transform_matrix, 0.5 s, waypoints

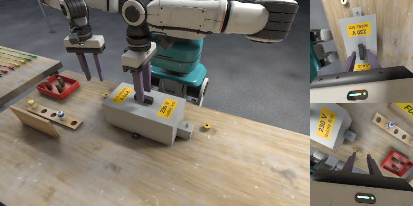R 392 -199 121, 1 0 -100, 37 -93 0, 44. L 423 51 147, 0 0 -100, 100 6 0, 44. Base. Camera 807 294 521, -65 -34 -68, -45 89 -2
right matrix: 0.927 0.374 0.009 0.392 0.374 -0.927 0.000 -0.199 0.008 0.004 -1.000 0.121; gripper: 0.044
left matrix: -0.063 0.998 -0.001 0.423 0.998 0.063 0.001 0.051 0.001 -0.001 -1.000 0.147; gripper: 0.044
base: 0.000 0.000 0.000

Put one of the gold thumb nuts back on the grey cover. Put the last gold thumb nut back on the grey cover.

right matrix: 0.878 0.478 0.004 0.377 0.478 -0.878 -0.002 -0.182 0.002 0.003 -1.000 0.064
left matrix: -0.817 0.577 0.001 0.403 0.577 0.817 -0.001 0.119 -0.001 0.000 -1.000 0.164
